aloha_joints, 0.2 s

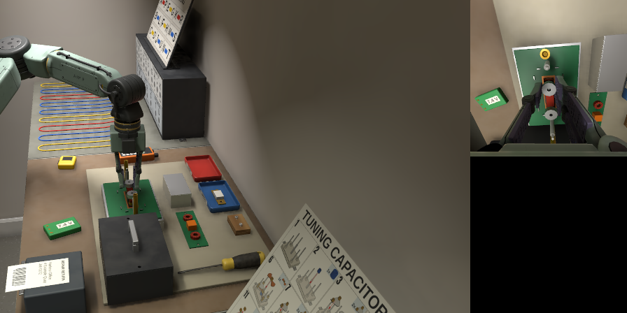R joints -74 107 82 124 -109 -87 44, 608 62 93, 0 0 -100, 100 -8 0, 23. Torso joints 618. Base. Camera 473 -1078 750, 31 84 -45, 95 -31 7
[-1.292, 1.873, 1.435, 2.161, -1.900, -1.510, 0.769, 0.19, 0.618, 0.000, 0.000, 0.000]

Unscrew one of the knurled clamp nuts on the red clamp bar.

[-1.287, 1.887, 1.441, 2.158, -1.908, -1.507, 0.277, 0.10, 0.617, 0.000, 0.000, 0.000]
